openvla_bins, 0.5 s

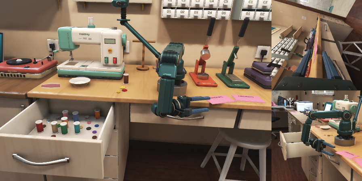R 304 58 828, 93 -6 35, -3 97 24, 41. Camera 532, 3 -93 -37

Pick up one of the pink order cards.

154 128 132 145 130 130 102
